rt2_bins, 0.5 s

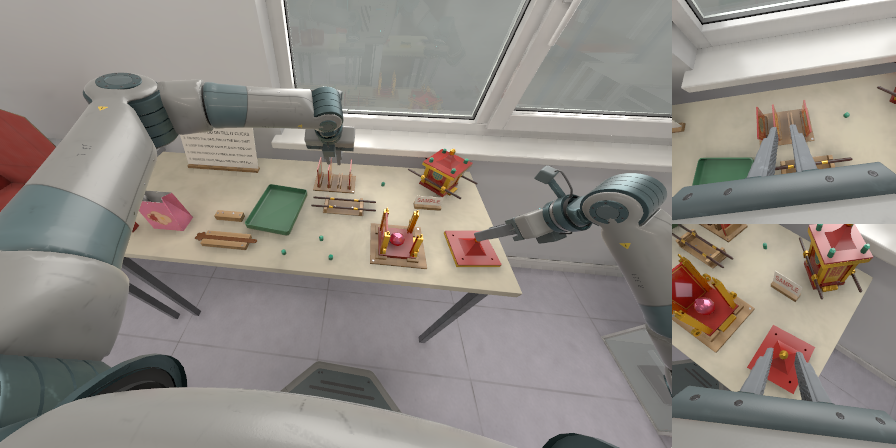R 553 -335 91, 40 23 -89, 49 -87 0, 40. L 755 115 137, 53 2 -85, 4 -100 0, 23. Base. Camera 131 11 570, 63 10 -77, 15 -99 0

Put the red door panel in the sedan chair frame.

0 128 128 128 128 128 128 175 144 139 117 128 128 128 210 128 128 128
